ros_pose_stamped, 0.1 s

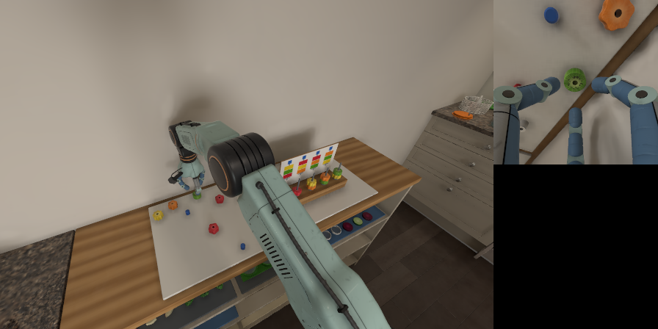R 659 93 66, 3 1 -100, 100 6 3, 43, tips 0 -30 147, 26 15 146, -26 15 147. Base. Head -27 39. Camera 46 171 662, 69 -35 -63, -45 -89 0
pose: {position: {x: 0.6591, y: 0.0928, z: 0.0661}, orientation: {x: 0.685, y: 0.728, z: 0.012, w: 0.009}}
gripper: {position: 0.0435}
thumb: {thumb_x: 0.0000, thumb_y: -0.0296, thumb_z: 0.1468}
index: {index_x: 0.0259, index_y: 0.0154, index_z: 0.1461}
middle: {middle_x: -0.0257, middle_y: 0.0145, middle_z: 0.1467}
base: {forward: 0.0000, left: 0.0000, turn_left: 0.000}
head: {pan: -0.472, tilt: 0.688}

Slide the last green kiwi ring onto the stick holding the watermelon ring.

pose: {position: {x: 0.6603, y: 0.0908, z: 0.0483}, orientation: {x: 0.685, y: 0.729, z: 0.012, w: 0.009}}
gripper: {position: 0.0439}
index: {index_x: 0.0259, index_y: 0.0155, index_z: 0.1461}
middle: {middle_x: -0.0255, middle_y: 0.0145, middle_z: 0.1468}
base: {forward: 0.0000, left: 0.0001, turn_left: 0.000}
